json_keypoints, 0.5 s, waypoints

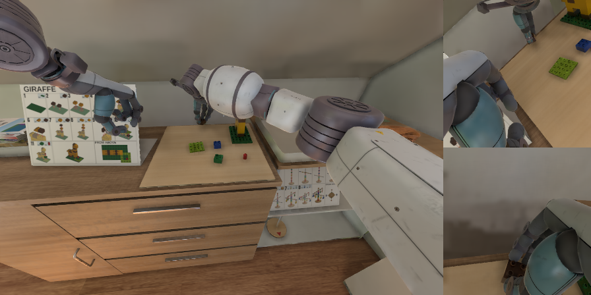R 929 261 917, 7 21 -98, 96 -28 0, 25, tips 22 35 153, 30 79 154, 6 81 154. L 578 360 1036, -1 0 -100, -100 0 1, 9, tips 24 -37 133, 26 -79 136, 9 -54 93. Base. Camera 262 18 1249, 79 16 -59, 20 -98 0
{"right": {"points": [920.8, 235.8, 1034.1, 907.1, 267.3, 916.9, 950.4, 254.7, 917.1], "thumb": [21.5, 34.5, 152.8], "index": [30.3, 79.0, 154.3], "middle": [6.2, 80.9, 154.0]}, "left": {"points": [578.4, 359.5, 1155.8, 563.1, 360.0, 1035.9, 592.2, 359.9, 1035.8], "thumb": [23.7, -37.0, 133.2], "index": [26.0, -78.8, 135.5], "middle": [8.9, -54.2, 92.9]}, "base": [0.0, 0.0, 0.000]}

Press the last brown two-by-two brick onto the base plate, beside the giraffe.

{"right": {"points": [890.3, 226.1, 1037.2, 886.7, 257.2, 920.3, 914.7, 245.2, 920.2], "thumb": [24.5, 63.5, 143.6], "index": [29.5, 59.5, 147.4], "middle": [6.5, 71.1, 150.3]}, "left": {"points": [579.0, 359.3, 1155.3, 563.7, 359.8, 1035.4, 592.7, 359.7, 1035.2], "thumb": [23.8, -36.8, 133.2], "index": [25.7, -79.1, 135.5], "middle": [8.9, -54.2, 92.3]}, "base": [0.1, 0.1, 0.000]}
